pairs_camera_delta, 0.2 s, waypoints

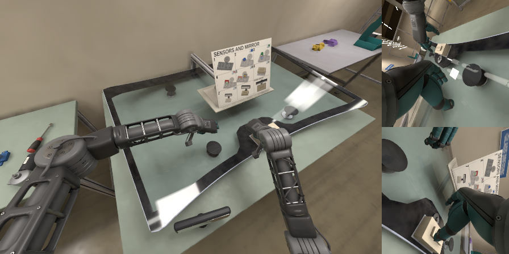R 328 28 640, 55 25 80, -46 -71 53, 62, tips 15 0 125, 18 96 127, 4 57 110, -11 44 97. L 81 25 671, -4 21 98, -99 9 -6, 51, tips 15 -14 124, 21 -79 125, 4 -80 126, -13 -80 122. Base. Camera 1569, 0 -60 -80

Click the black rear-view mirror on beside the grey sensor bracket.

R: position x=+0 y=+0 z=+0 grip=+34 thumb thumb_x=+0 thumb_y=-12 thumb_z=-3 index index_x=+3 index_y=+9 index_z=-2 middle middle_x=+0 middle_y=+46 middle_z=+16 ring ring_x=-1 ring_y=+57 ring_z=+25 | L: grip=-1 thumb thumb_x=+0 thumb_y=+0 thumb_z=+0
